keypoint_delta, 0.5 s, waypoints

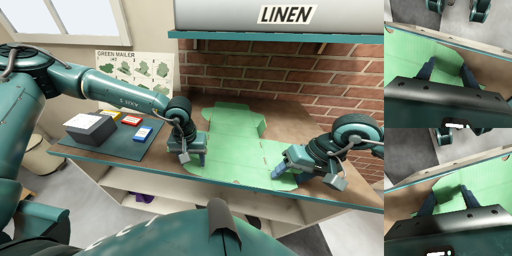R 296 386 196, -18 98 2, -96 -18 20, 60. L 2 387 253, 17 99 -4, -97 17 18, 61. Base. Head 10 42. Camera 406, 0 67 74, 100 0 0

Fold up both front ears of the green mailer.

R518469496410488519471471506 L483469503591490483529473495
